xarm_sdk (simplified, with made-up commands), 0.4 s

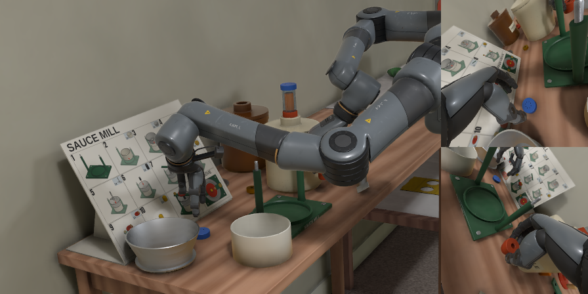R 387 123 87, 7 -11 -99, 87 50 0, 30, tips 16 22 123, 26 69 125, 6 68 124, -13 40 64. L 559 447 82, 0 0 -100, -51 86 0, 57, tips 17 -10 124, 27 -83 125, 6 -84 124, -13 -40 67. Camera -325 1615 660, 54 -79 -29, -84 -54 -9
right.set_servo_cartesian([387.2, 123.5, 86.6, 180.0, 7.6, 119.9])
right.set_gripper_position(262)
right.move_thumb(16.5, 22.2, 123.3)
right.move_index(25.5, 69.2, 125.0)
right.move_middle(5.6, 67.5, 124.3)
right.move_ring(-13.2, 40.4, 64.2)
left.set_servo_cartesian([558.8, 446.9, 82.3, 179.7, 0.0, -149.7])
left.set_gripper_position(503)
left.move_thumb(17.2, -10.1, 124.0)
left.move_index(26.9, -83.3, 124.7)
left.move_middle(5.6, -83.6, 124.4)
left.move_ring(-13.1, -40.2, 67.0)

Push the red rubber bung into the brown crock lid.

right.set_servo_cartesian([396.9, 118.2, 200.9, 180.0, 7.6, 118.5])
right.set_gripper_position(106)
right.move_thumb(20.1, 53.3, 113.2)
right.move_index(24.5, 51.3, 119.8)
right.move_middle(5.6, 53.8, 118.7)
right.move_ring(-13.2, 40.5, 59.4)
left.set_servo_cartesian([558.7, 446.8, 82.5, 179.7, 0.0, -149.6])
left.set_gripper_position(507)
left.move_thumb(17.3, -9.8, 124.0)
left.move_index(26.8, -83.5, 124.7)
left.move_middle(5.6, -83.5, 124.8)
left.move_ring(-13.2, -40.2, 66.4)
